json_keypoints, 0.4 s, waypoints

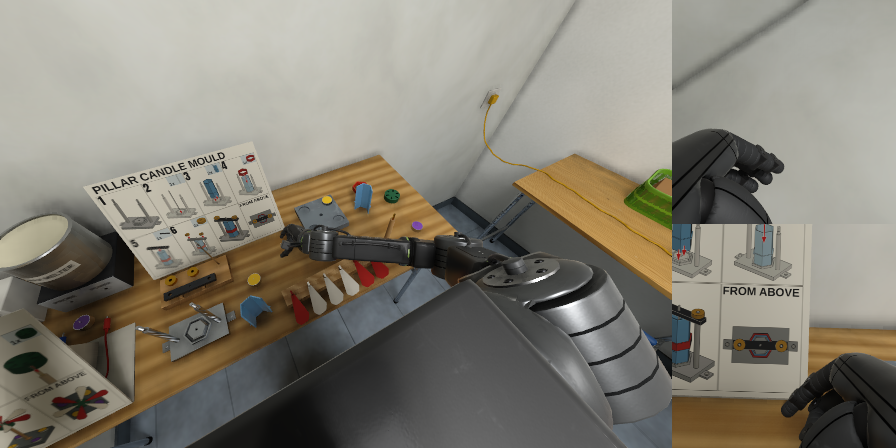R 506 -53 68, 20 59 -78, 95 -31 1, 36, tips 12 6 105, 12 73 106, 5 37 62, -8 34 55, -18 33 50. L 511 327 524, 91 -37 17, -39 -91 11, 81, tips 13 10 103, 18 -89 104, 3 -89 105, -11 -90 102, -24 -88 86. Base. Head -27 54. Camera 118 -33 655, 53 -27 -81, -46 -89 0
{"right": {"points": [481.5, -123.3, 162.3, 479.3, -44.1, 67.9, 532.7, -61.8, 68.6], "thumb": [12.1, 6.0, 104.6], "index": [12.2, 72.9, 105.9], "middle": [5.3, 36.7, 62.3], "ring": [-8.0, 34.2, 55.0], "little": [-18.0, 33.1, 50.0]}, "left": {"points": [401.3, 370.7, 503.2, 491.5, 280.6, 529.3, 530.6, 372.6, 518.0], "thumb": [12.6, 10.3, 103.3], "index": [17.8, -89.0, 104.3], "middle": [3.3, -89.5, 105.3], "ring": [-10.6, -90.1, 102.1], "little": [-23.6, -87.9, 85.7]}, "base": [0.0, 0.0, 0.000], "head": [-0.480, 0.935]}

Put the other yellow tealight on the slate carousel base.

{"right": {"points": [465.9, -39.6, 143.8, 437.8, 34.2, 49.1, 494.1, 34.2, 49.1], "thumb": [12.0, 5.6, 104.6], "index": [12.1, 73.1, 105.9], "middle": [5.4, 36.7, 62.4], "ring": [-8.1, 34.3, 54.4], "little": [-17.7, 32.7, 49.7]}, "left": {"points": [401.4, 371.2, 502.9, 491.4, 281.0, 529.1, 530.6, 373.0, 517.9]}, "base": [0.1, 0.1, 0.000]}
